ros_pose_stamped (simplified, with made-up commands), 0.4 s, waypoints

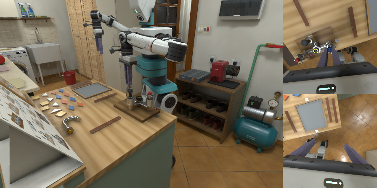R 384 -216 260, 0 0 -100, 0 -100 0, 128. L 310 266 141, 0 0 -100, 17 -99 0, 17. Base. Camera 584 1122 481, -35 -84 -42, -92 39 -2
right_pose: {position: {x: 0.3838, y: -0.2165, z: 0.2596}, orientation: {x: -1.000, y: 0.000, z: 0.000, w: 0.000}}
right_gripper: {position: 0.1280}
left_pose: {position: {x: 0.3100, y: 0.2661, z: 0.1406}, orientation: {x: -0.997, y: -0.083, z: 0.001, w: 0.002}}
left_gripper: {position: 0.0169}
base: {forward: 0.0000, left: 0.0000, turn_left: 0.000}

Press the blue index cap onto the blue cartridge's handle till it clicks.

left_pose: {position: {x: 0.3097, y: 0.2666, z: 0.1255}, orientation: {x: -0.997, y: -0.083, z: -0.001, w: -0.001}}
left_gripper: {position: 0.0098}
